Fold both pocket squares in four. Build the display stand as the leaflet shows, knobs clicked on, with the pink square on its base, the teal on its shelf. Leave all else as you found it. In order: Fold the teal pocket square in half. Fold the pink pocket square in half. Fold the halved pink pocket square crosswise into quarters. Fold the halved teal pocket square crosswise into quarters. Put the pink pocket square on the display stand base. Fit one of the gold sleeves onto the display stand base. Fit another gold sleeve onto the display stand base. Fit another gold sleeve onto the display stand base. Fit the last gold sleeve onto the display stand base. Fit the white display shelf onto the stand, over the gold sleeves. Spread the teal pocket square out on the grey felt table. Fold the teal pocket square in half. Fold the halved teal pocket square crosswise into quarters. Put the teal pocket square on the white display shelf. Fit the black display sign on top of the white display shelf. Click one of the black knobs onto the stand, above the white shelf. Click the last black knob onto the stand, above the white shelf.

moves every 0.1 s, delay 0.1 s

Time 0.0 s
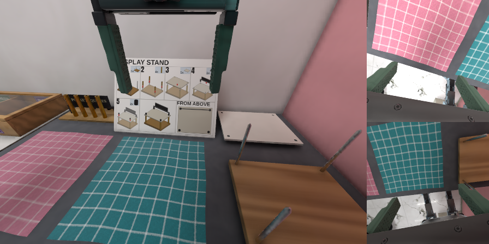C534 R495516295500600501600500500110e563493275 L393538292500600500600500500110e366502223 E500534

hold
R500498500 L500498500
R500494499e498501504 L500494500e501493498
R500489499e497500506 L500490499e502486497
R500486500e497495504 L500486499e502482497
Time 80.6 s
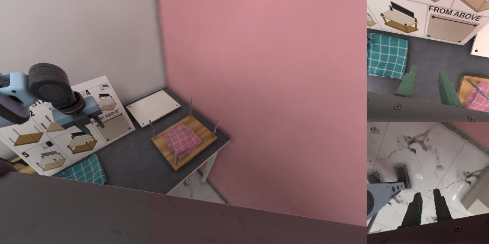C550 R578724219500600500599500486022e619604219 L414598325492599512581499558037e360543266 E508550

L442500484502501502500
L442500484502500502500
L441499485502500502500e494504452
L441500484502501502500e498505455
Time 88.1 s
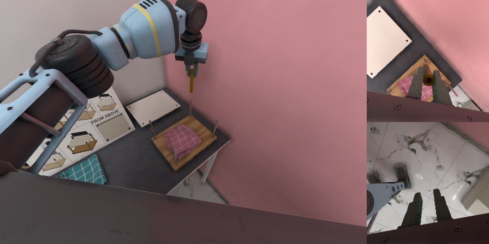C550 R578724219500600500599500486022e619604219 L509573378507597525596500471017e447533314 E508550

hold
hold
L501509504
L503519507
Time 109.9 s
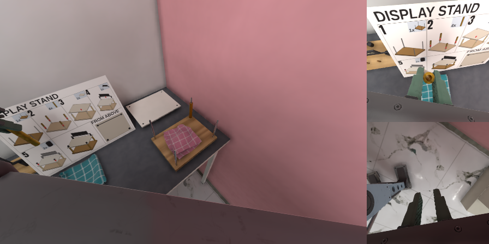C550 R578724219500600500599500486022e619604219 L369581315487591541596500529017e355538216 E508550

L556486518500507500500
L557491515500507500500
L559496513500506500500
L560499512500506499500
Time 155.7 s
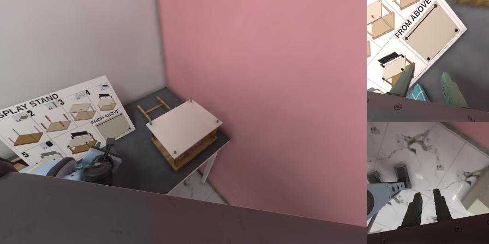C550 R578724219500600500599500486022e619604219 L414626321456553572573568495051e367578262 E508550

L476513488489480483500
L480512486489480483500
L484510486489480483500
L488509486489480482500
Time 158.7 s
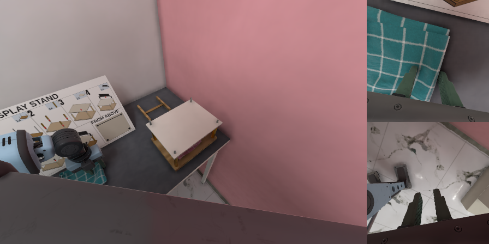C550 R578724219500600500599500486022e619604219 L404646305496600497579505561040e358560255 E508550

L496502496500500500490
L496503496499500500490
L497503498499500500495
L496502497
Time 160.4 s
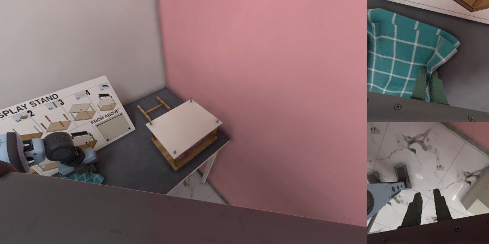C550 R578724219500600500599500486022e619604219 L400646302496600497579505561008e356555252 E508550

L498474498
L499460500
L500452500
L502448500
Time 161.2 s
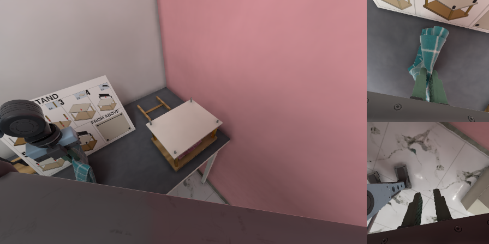C550 R578724219500600500599500486022e619604219 L403610302496600497579505561007e354538247 E508550

L532461507500499499500
L538467508
L542472509e522549551
L545474510500499499500e528533556
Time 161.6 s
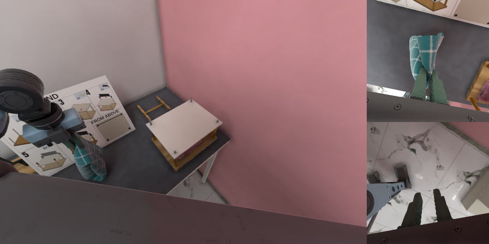C550 R578724219500600500599500486022e619604219 L417593304497600498578504562007e357551257 E508550

L545474510e530512554
L545474509500500499500e531497551
L545473509e532485547
L545475509500499499500e532477542
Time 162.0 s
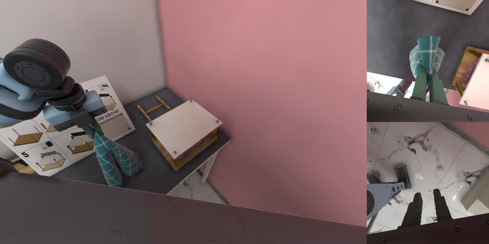C550 R578724219500600500599500486022e619604219 L437582308498600498578503562007e370558281 E508550

L545474509501499498500e531470536
L545475510e532467532
L545475512e534463528
L546479516500499499500e535461523
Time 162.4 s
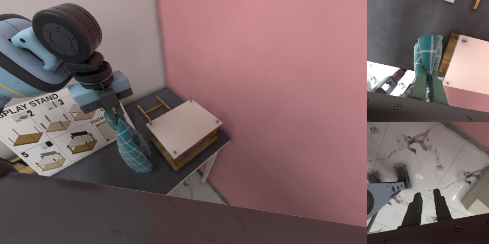C550 R578724218500600500599500486022e619604219 L457570313499600499578502563007e385546298 E508550

L545486520e535463518
L543498526e535470515
L539510529e534486514
L532525527e528505513
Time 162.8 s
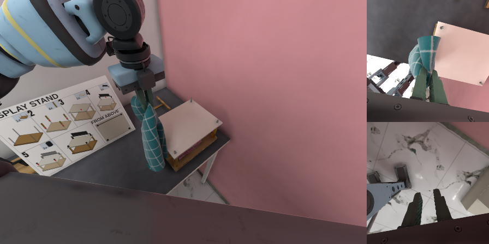C550 R578724219500600500599500486022e619604219 L476566322498600498577502564007e401530307 E508550

L528536524
L529537524
L531532526501500498500
L532533526
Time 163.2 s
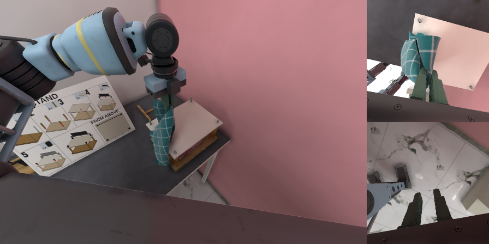C550 R578723218500600500599500486022e619603219 L490580333499600498577502564007e414534312 E508550

L530536525
L526541522
L523544520
L523543520
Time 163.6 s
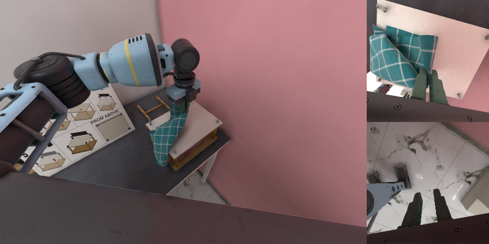C550 R578724218500600500599500486022e619603219 L502596343500600499577501564007e429542315 E508550

L524539520
L522526518
L517512514
L509504507
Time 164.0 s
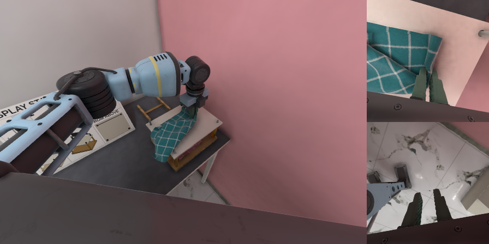C550 R578723218500600500599500486022e619603218 L512609352500600499577501564007e442550315 E508550

hold
hold
hold
hold
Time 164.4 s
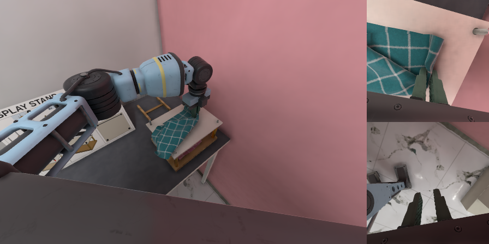C550 R578723218500600500599500486022e619603219 L513609353500600499577500564007e446551315 E508550

hold
hold
L497488498
L493475494
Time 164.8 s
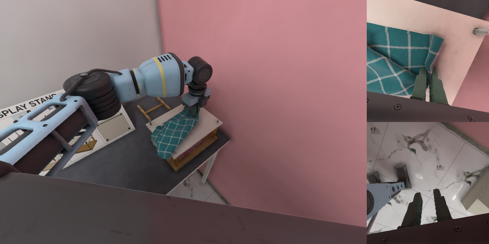C550 R578724218500600500599500486022e619603219 L513609352500600499577501564007e446551315 E508550

L489462491
L486456489
L483453487500502501500e480474500
L481456485500503501500e478475499
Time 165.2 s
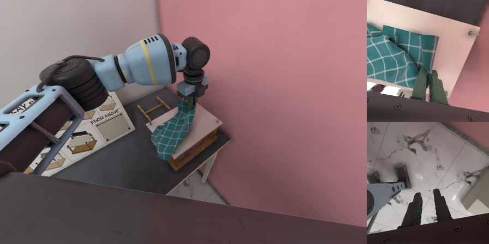C550 R578724218500600500599500486022e619604219 L508592348500600499577500564007e439544316 E508550

L477459483499505500500e474479498
L472464480499507500500
L469465478500509500500
L467469477500510500500
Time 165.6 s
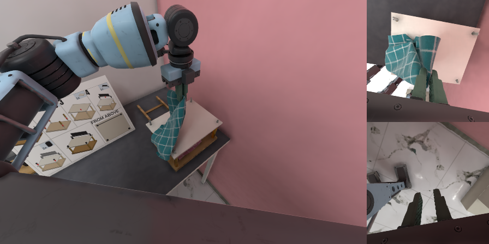C550 R578724218500600500599500486022e619604219 L497574340500600500583500556007e427535315 E508550

L465472476499511500500e463478488
L464474475499513500500e464477486
L462477475500516500500e462481483
L460483474500518500500e460485480
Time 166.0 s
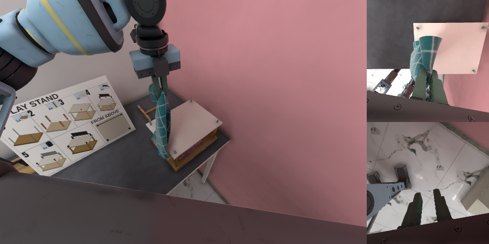C550 R578724219500600500599500486022e619604219 L482562330500600500592500540007e411527310 E508550

L459488474500520500500e461492479
L460494475499522500500
L461497476499523500500
L463499478500522500500
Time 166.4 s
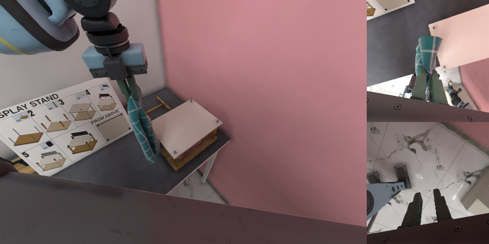C550 R578724219500600500599500486022e619604219 L464558319500600500599500510007e393524301 E508550

L470500482500518501500
L479501488500512501500
L490501494500506500500
L497500498
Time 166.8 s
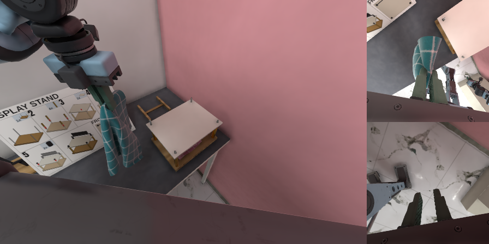C550 R578724219500600500599500486022e619604219 L452558312500600501599500487007e382527293 E508550

hold
hold
hold
hold
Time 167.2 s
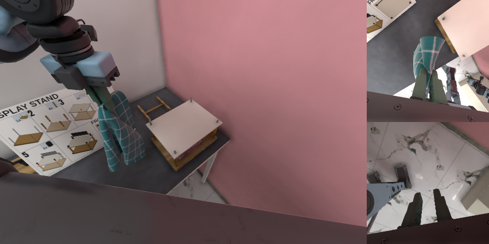C550 R578724219500600500599500486022e619604219 L452558312500600501599500486007e380527292 E508550

hold
hold
hold
hold
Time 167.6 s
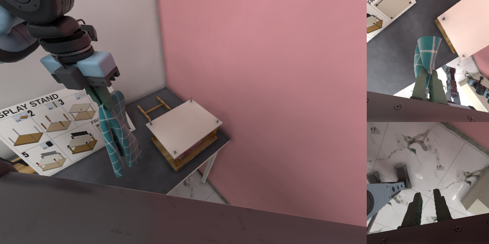C550 R578724219500600500599500486022e619604219 L452558312500600501599500486007e381527292 E508550

hold
hold
B500501502
B498504508
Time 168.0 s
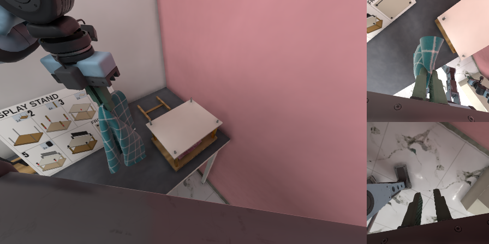C550 R578724219500600500599500486022e619604219 L452558312500600501599500486007e381527292 E508550

B495508519
B492513531
L498500499 B489518541
B486523550
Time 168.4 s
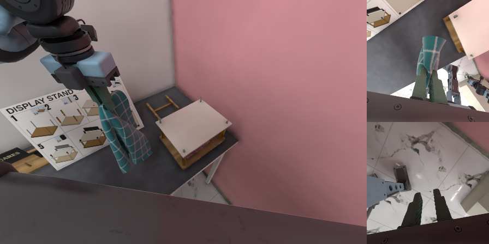C550 R578724219500600500599500486022e620604217 L452558312500600501599500486007e383527295 E508550

B484526558
B483528565
B481530571
B479532574
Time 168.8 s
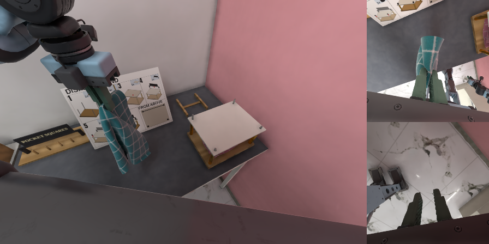C550 R578724219500600500599500486022e621604216 L452558312500600501599500486007e385528296 E508550

B479533577
B479534578
B479533577
B480531573
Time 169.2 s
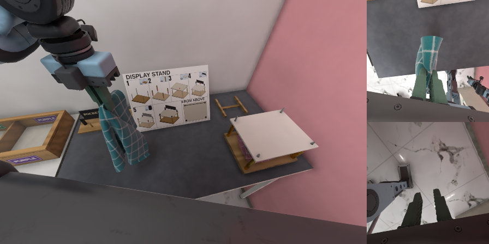C550 R578724219500600500599500486022e621604216 L452558312500600501599500486007e385528296 E508550

B481529568
B483527563
B485524556
B487521547
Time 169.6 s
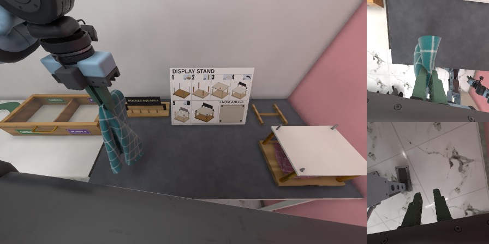C550 R578724219500600500599500486022e621604217 L452558312500600501599500486007e384528296 E508550

B490517537
B493512527
B496507516
hold
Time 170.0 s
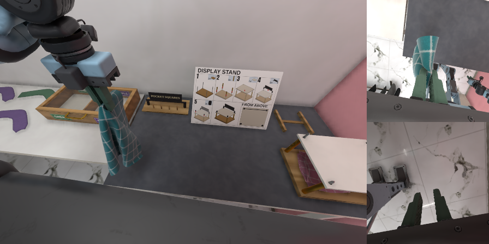C550 R579724219500600500599500486022e620604218 L452558312501600501599500486007e382528293 E508550

hold
B500500500
hold
hold
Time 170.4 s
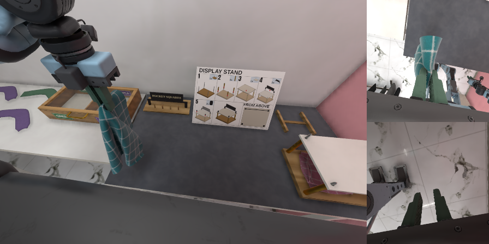C550 R578724219500600500599500486022e618604219 L452558312500600501599500486007e380528292 E508550

hold
hold
hold
hold
